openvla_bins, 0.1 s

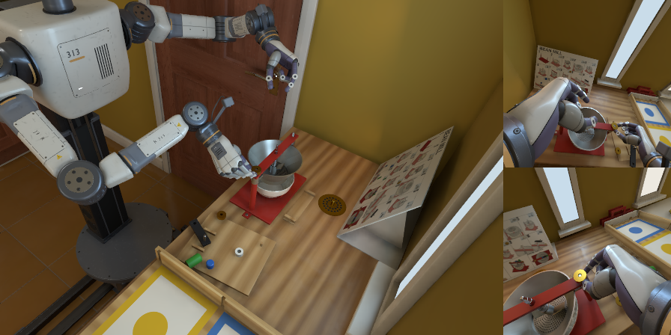R 1 9 949, 63 43 64, 23 68 -69, 3, tips 9 35 121, 16 61 124, 7 45 62, -10 43 56, -22 42 51. L 80 -233 947, -23 97 -10, -97 -21 13, 19, tips 15 -23 125, 15 -71 125, 7 -43 74, -10 -40 66, -21 -39 60. Base. Camera 1686, 8 -72 -69

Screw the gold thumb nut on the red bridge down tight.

128 128 128 128 128 128 36 128 126 128 128 130 128 128 128 128 128 128 128 128 128 128 128 128 128 128 128 128 50 128 128 128 128 128 128 128 128 128 128 128 128 128 128 128 128 128 128
